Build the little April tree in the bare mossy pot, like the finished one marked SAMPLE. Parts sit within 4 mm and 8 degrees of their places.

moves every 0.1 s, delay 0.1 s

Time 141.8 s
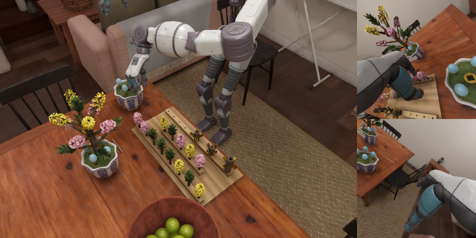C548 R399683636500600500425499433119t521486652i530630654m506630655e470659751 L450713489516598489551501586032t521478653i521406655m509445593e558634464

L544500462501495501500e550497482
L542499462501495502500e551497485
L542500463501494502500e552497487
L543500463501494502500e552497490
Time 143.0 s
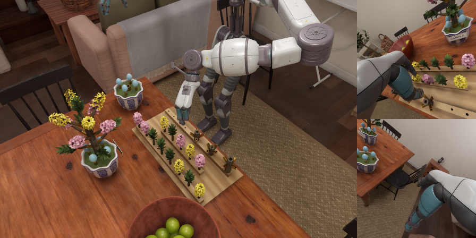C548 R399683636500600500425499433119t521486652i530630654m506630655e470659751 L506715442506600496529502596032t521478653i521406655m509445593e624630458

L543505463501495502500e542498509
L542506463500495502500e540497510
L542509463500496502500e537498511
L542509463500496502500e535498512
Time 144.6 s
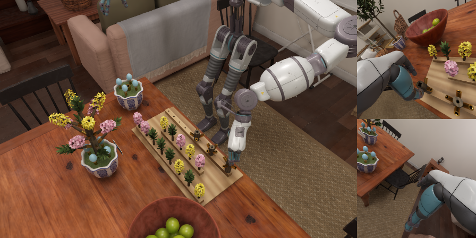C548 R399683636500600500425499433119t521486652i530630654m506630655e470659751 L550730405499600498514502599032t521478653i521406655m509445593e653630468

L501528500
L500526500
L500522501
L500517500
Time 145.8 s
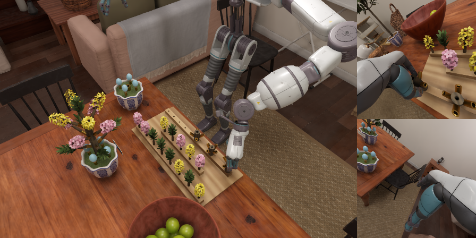C548 R399683636500600500425500433119t521486652i530630654m506630655e470659751 L550744405499600499514501599023t522472653i523412655m509446591e649635466

Lt500496500i500504500
Lt499496500i500504500
Lt499496500i500504500
Lt500496500i501504500
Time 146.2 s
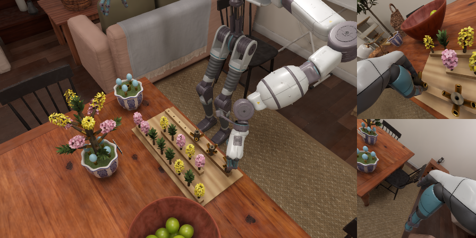C548 R399683636500600500425500433119t521486652i530630654m506630655e470659751 L550744405499600499514501599016t521468653i523417655m509446591e649635466

Lt500501500i500504500
Lt500501500i500504500
Lt500497500i500501500
Lt501493499i501504499m499500500
Lt501490498i501507498m500500496
hold
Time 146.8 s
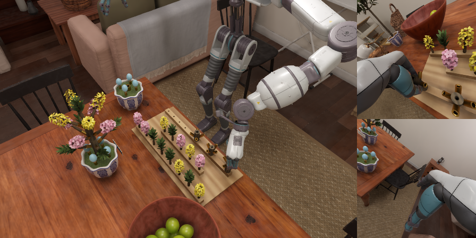C548 R399683636500600500425500433119t521486652i530630654m506630655e470659751 L550744405499600499514501599013t521466654i523420655m508445590e649635466

Lt501491498i501508498m500500496
Lm500500496
Lm500500496
Li501507498m500500496
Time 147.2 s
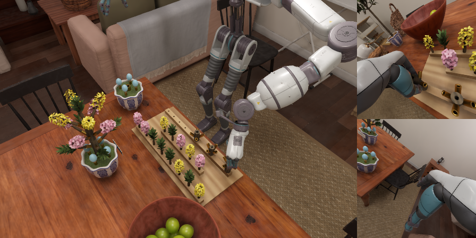C548 R399683636500600500425499433119t521486652i530630654m506630655e470659751 L550745405499600499514501599012t521465653i523421655m509445585e649635466

hold
L500500500m500500496
L500489500
L498477501
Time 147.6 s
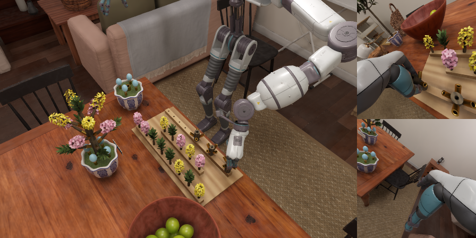C548 R399683636500600500425500433119t521486652i530630654m506630655e470659751 L550744405499600499514501599012t521465653i523421654m509445580e650634467

L493465506
L487462513e503489501
L477464522e494490497
L468469529
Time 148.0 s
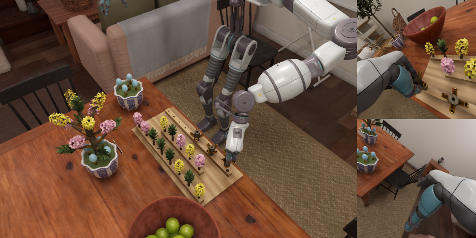C548 R399683636499600500425499433119t521486652i530630654m506630655e470659751 L546730408499600499514501599012t521465653i523421654m509445579e652630467

L464477534
L462477534
L461479536
L462482537501500499500e469498489
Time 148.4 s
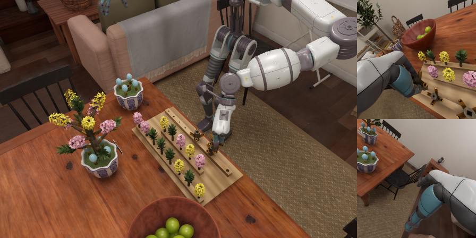C548 R399683635500600500425500433119t521486652i530630654m506630655e470659751 L531719422499600499513501599012t521465653i523421654m509445579e643630464

L461483537e465497489
L460484537e463499490
L460486537e461500491
L461488537e458500491
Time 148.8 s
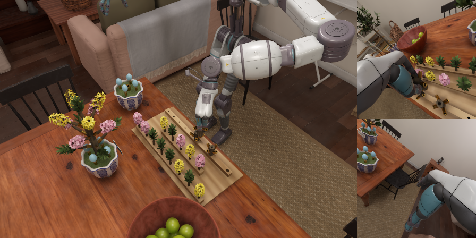C548 R399683636499600500425500433119t521486652i530630654m506630655e470659751 L514712438499600500513501599012t521465653i523421654m509445579e628629459

L461488537e456501493
L460488538e454501494
L459487538e452500496
L460491538e450501498
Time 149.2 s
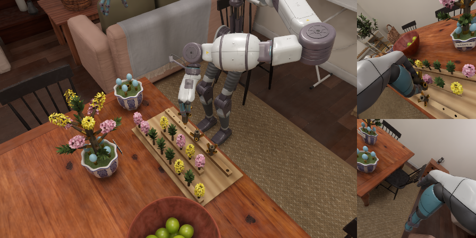C548 R399683635499600500425500433119t521486652i530630654m506630655e470659751 L497707453499600500513500599012t521465653i523421654m509445579e609630456

L460490537e449500501
L460491538e448500503
L460492539e447501506
L459492538e447501508
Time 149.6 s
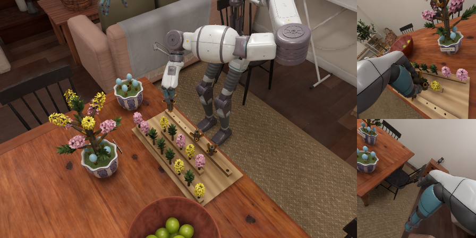C548 R399683636500600500425500433119t521486652i530630654m506630655e470659751 L479703470499600500513500599012t521465653i523421654m509445579e587630457

L459492537e447501511
L460496538500499500500e447503513
L460495538e448502516
L460496539e449502519
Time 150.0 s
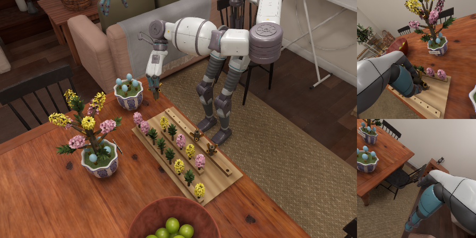C548 R399683636500600500425500433119t521486652i530630654m506630655e470659751 L462700485499600500512500599012t521465653i523421654m509445579e564631462

L459497539e450503521
L459499539e450504523
L460501538e452505525
L460503538e454505528
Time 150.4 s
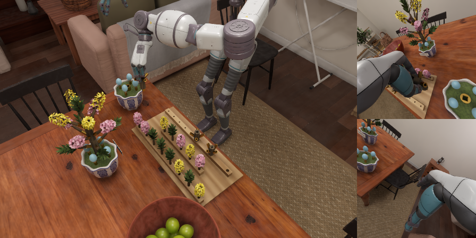C548 R399683636500600500425500433119t521486652i530630654m506630655e470659751 L444700502500600500512500599012t521465653i523421654m509445579e543632471

L461507538e456506530
L463511536e460509531
L471515528e470511526
L480517519e480510519
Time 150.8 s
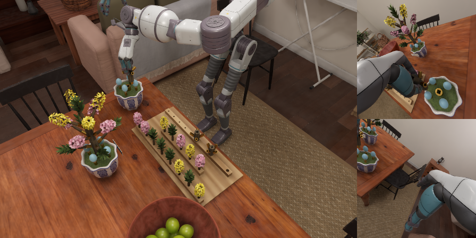C548 R399683636500600500425500433119t521486652i530630654m506630655e470659751 L427703517500600500512500599012t521465653i523421654m509445579e525636484

L490516509
L497512503
L499504500
L500501500500500501500
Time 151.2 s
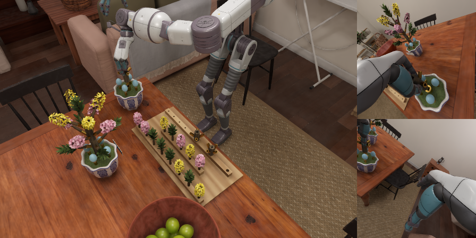C548 R399683636500600500425500433119t521486652i530630654m506630655e470659751 L423709520500600500512500599012t521465653i523421654m509445579e522639487

hold
hold
L500502500
L500505500500499500500
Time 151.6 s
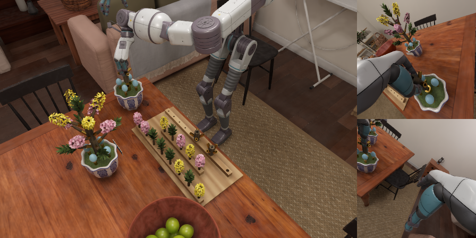C548 R399683636500600500425500433119t521486652i530630654m506630655e470659751 L423709521499600500512500599012t521465653i523421654m509445579e523639487

L500506500
L500505500
L500505500
L500506501
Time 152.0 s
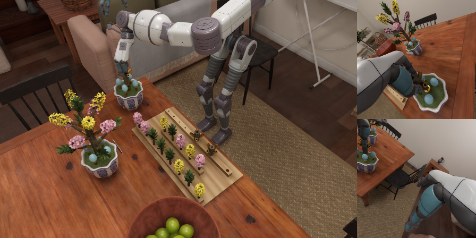C548 R399683636500600500425500433119t521486652i530630654m506630655e470659751 L423711520499600500511500599012t521465653i523421654m509445579e522640487

L500508501
L500510500
L500511500
L500510500
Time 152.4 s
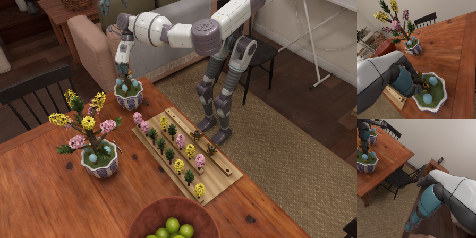C548 R399683636500600500425500433119t521486652i530630654m506630655e470659751 L423715520499600500511500599012t521465653i523421654m509445579e522643488

hold
L500502500
hold
hold
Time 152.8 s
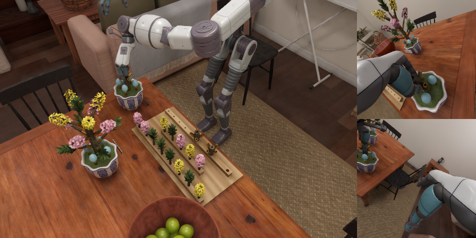C548 R399683636500600500425500433119t521486652i530630654m506630655e470659751 L423717521499600500511500599012t521465653i523421654m509445579e522644488

Lt500494499i501506499m500499500
Lt500498500i500502500
Lt500501500i500499500m500501500
Lm500501500
Lt500501500
Lt500501500i500499500
Lt501503500i500497500
Lt500505500i499494500m500500504
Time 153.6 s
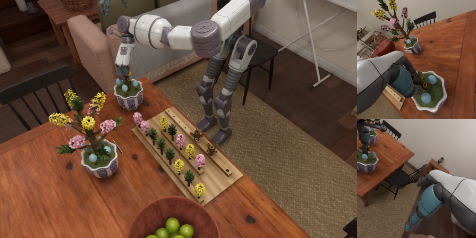C548 R399683636500600500425500433119t521486652i530630654m506630655e470659751 L423717521499600500511500599016t521468653i523418655m509445579e522644488

Lt500504500m500500507
Lm500500507
L500498500m500500508
L500485499499501500500t500504500i499497500m500500503e500488497
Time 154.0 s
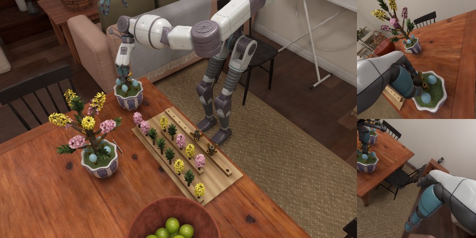C548 R399683636500600500425500433119t521486652i530630654m506630655e470659751 L423717521499600500511500599022t521471653i522412655m509446587e522644488

L501470498499502499500t500507500i499493500m500500503e500479495
L504458491498505497500t500508500i499492500m500500503e505471490
L509456482498508495500e511469486
L515464467497510494500m500500502e521471479
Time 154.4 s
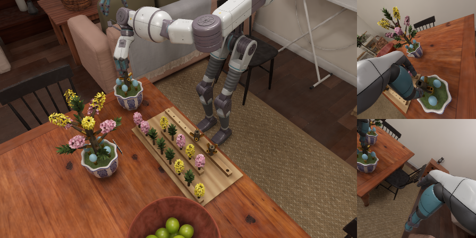C548 R399683636500600500425500433119t521486652i530630654m506630655e470659751 L425702517502600497518502598033t521479653i521404655m509446592e525633484

L519477456496512493500e528476475
L523493450496513492500e532484474
L523500449496513492500e534487476
L523507450495513492500e534490479
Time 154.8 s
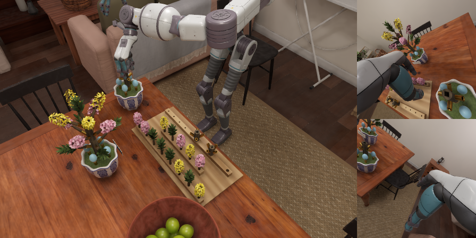C548 R399683635500600500425499433119t521486652i530630654m506630655e470659751 L435696497512599490537505593035t521480653i521404655m509446592e538625474

L523512450495514492500e533493481
L523517452495514491500e532497482
L523519452495514491500e531499484
L522522453495514492500e531500486
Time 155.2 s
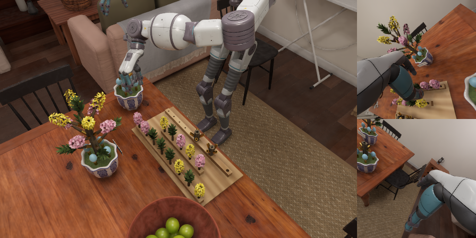C548 R399683636500600500425500433119t521486652i530630654m506630655e470659751 L445703476522595479556505583035t521480653i521404655m509446592e552623466

L521523453495514493500e530501487
L522526455496514493500e528503489
L522529457496513493500e526506490
L520528458496511494500e523507492
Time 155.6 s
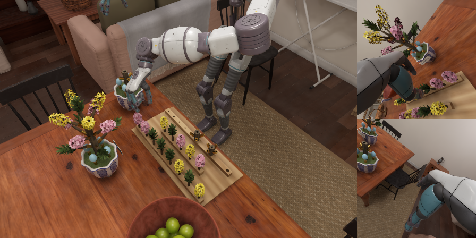C548 R399683636499600500425499433119t521486652i530630654m506630655e470659751 L455713456527591468572503570035t521480653i521404655m509446592e563624462

L518531462497510495500e519510494
L513528472498508496500e513509496
L508521483498505498500
L504513493499502499500
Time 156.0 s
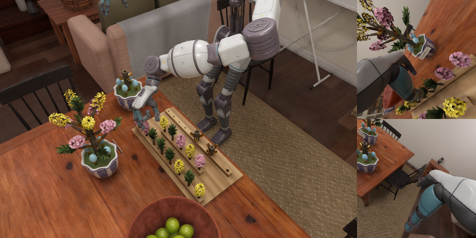C548 R399683635500600500425500433119t521486652i530630654m506630655e470659751 L461725443529587461579500561035t521480653i521404655m509446592e569628460

hold
hold
hold
L500512501
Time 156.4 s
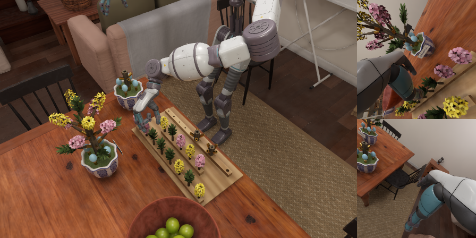C548 R399683636500600500425500433119t521486652i530630654m506630655e470659751 L462726443529587461580500560035t521480653i521404655m509446592e569628460

L500522501499500500500
L500528501e493514503
L499524500e494511503
L499521500e495510503
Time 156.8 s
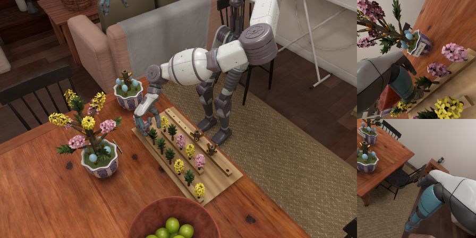C548 R399683635500600500425500433119t521486652i530630654m506630655e470659751 L461735443530587460580501561035t521480653i521404655m509446592e567633461

L500517500
L500509500
hold
hold
